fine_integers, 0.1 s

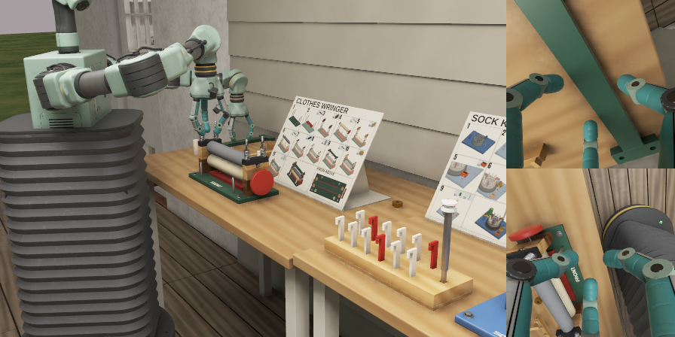R 448 -201 239, 0 0 -100, -97 25 0, 31, tips 0 -24 146, 21 12 146, -21 11 146. L 523 576 37, 0 0 -100, -51 86 0, 65, tips 0 40 147, 35 -20 146, -35 -21 147. Base. Camera 544 -1720 566, 2 96 -28, 100 -3 -3
44802,-20089,23922,19193,-24860,-27,3132,0,-2353,14631,2081,1189,14616,-2059,1129,14627,52264,57608,3743,8214,-30294,-46,6531,0,4048,14686,3505,-2035,14641,-3543,-2055,14671,0,0,0

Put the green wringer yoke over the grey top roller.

44805,-20101,23915,19195,-24862,-36,3173,0,-2351,14629,2032,1154,14621,-2001,1108,14614,52374,57311,2065,8213,-30295,-42,6529,0,4004,14687,3538,-2042,14644,-3504,-2024,14675,-2,7,4
